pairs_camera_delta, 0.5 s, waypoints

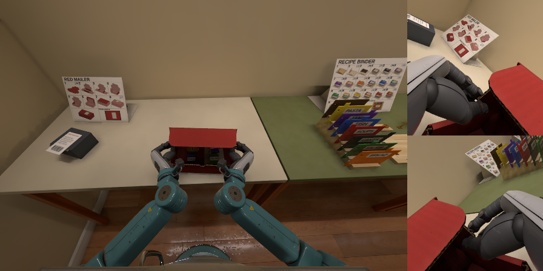R 118 39 559, -26 -51 82, 96 -21 18, 0, tips 16 40 124, 22 53 125, 1 51 124. L -126 37 564, 30 -50 81, 95 24 -21, 0, tips 16 -40 124, 22 -51 126, 4 -51 123. Base. Head 0 48. Camera 565, 0 -67 -74

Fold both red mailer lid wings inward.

R: position x=-5 y=+5 z=+4 rotation rx=-0.8 ry=-1.1 rz=-0.6 thumb thumb_x=+0 thumb_y=-2 thumb_z=+0 index index_x=+0 index_y=+2 index_z=+0 middle middle_x=+0 middle_y=+2 middle_z=+0 | L: position x=+3 y=+4 z=+4 rotation rx=-0.5 ry=+0.7 rz=+0.6 grip=+1 thumb thumb_x=+4 thumb_y=-37 thumb_z=-20 index index_x=-4 index_y=+26 index_z=-15 middle middle_x=+1 middle_y=+7 middle_z=-4 | base forward=+0 left=+0 turn_left=+0.0 | head pan=-0.1 tilt=+0.1
